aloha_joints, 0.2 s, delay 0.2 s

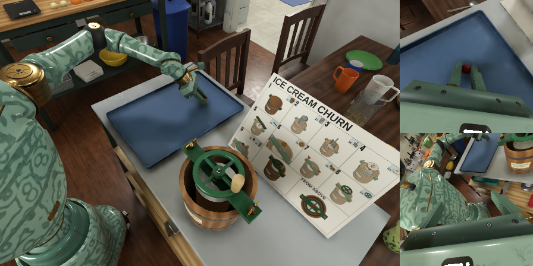R joints 85 58 -26 113 -76 111 -37, 355 -190 347, -15 82 -55, 93 -7 -37, 110. L joints 89 83 -91 95 -118 47 8, 569 515 25, 64 0 -77, 0 -100 0, 21. Torso joints 263. Base. Camera 607 -191 686, -4 62 -78, 99 11 4
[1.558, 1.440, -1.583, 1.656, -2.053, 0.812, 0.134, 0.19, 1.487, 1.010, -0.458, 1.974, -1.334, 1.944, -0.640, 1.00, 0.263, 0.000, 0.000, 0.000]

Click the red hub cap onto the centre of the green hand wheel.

[1.699, 1.436, -1.455, 1.707, -2.015, 1.110, -0.084, 0.00, 1.487, 1.010, -0.458, 1.974, -1.334, 1.944, -0.641, 1.00, 0.263, 0.000, 0.000, 0.000]
